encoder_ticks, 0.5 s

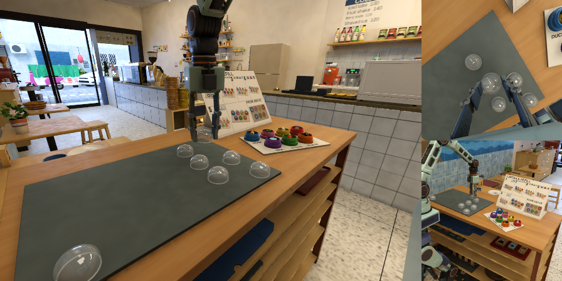R joints -6 33 -14 97 9 52 9, 543 -43 97, 0 -1 -100, -36 -93 0, 51. Torso joints 345. Base. Camera 135 303 272, 69 -63 -35, -67 -74 1
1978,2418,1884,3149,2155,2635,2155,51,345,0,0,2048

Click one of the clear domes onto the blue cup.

2098,2470,1836,3061,2196,2679,2176,47,345,0,0,2048
